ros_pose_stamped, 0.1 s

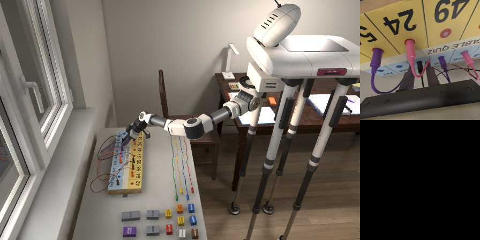R 935 -88 823, 63 -1 -78, 2 100 0, 26. Base. Camera 735 1275 1907, -8 -82 -56, -100 8 2
pose: {position: {x: 0.9353, y: -0.0879, z: 0.8225}, orientation: {x: 0.008, y: 0.943, z: -0.004, w: 0.331}}
gripper: {position: 0.0259}
base: {forward: 0.0000, left: 0.0000, turn_left: 0.000}

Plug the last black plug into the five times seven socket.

pose: {position: {x: 0.9209, y: -0.0885, z: 0.8421}, orientation: {x: 0.005, y: 0.945, z: -0.004, w: 0.327}}
